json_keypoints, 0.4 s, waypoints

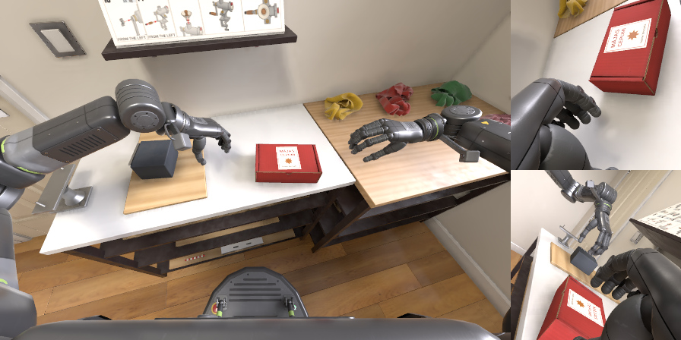R 442 -307 157, -1 62 -78, -5 78 62, 60, tips 15 10 124, 21 84 125, 4 85 125, -12 84 122, -28 86 110. L 445 114 153, 0 0 -100, -65 76 0, 61, tips 15 -9 124, 21 -85 126, 4 -85 125, -12 -85 122, -27 -87 110. Base. Camera 105 -1 536, 60 0 -80, -1 -100 0
{"right": {"points": [443.3, -381.8, 250.8, 443.8, -338.6, 132.0, 439.8, -276.3, 181.2], "thumb": [15.0, 9.6, 124.3], "index": [21.5, 83.6, 125.2], "middle": [3.6, 84.5, 124.9], "ring": [-12.1, 84.4, 121.6], "little": [-27.6, 86.4, 109.6]}, "left": {"points": [444.6, 114.1, 273.0, 418.8, 144.8, 153.0, 471.4, 83.8, 153.1], "thumb": [14.8, -9.1, 124.2], "index": [21.2, -84.5, 125.6], "middle": [3.9, -84.7, 125.3], "ring": [-12.4, -84.7, 121.5], "little": [-27.2, -86.6, 109.7]}, "base": [0.0, 0.0, 0.000]}

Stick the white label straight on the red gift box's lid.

{"right": {"points": [443.4, -381.9, 250.5, 443.9, -338.7, 131.7, 439.9, -276.5, 180.9], "thumb": [15.2, 10.1, 124.3], "index": [21.4, 83.2, 125.2], "middle": [3.6, 84.7, 124.9], "ring": [-12.4, 84.2, 121.7]}, "left": {"points": [441.6, 120.4, 272.5, 415.9, 151.9, 152.5, 468.0, 89.3, 152.5], "thumb": [14.8, -9.2, 124.2], "index": [21.2, -84.4, 125.6], "middle": [3.9, -84.9, 125.5], "ring": [-12.4, -84.8, 121.5], "little": [-27.3, -86.5, 109.7]}, "base": [0.1, -0.3, -0.001]}
